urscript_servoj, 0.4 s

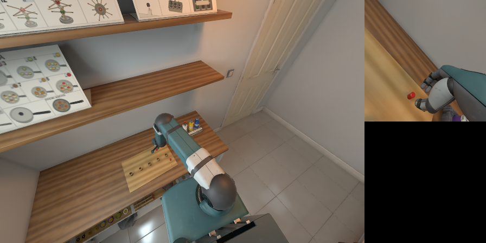R joints -18 80 86 -23 0, 602 189 74, -1 -1 -100, 95 31 -1, 27, tips 15 26 124, 21 68 125, 4 68 125. Torso joints 931. Base. Camera 13 148 1059, 61 -21 -76, -33 -94 0
servoj([-0.3083, 1.3924, 1.5069, -0.3953, -0.0067])
rq_move(183)
set_thumb([0.015, 0.026, 0.124])
set_index([0.021, 0.068, 0.125])
set_middle([0.004, 0.068, 0.125])
set_torso([0.931])
set_base([0.000, 0.000, 0.0000])

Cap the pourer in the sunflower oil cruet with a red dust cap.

servoj([-0.3266, 1.4389, 1.4565, -0.4028, -0.0002])
rq_move(182)
set_index([0.021, 0.068, 0.126])
set_base([0.000, 0.000, 0.0001])
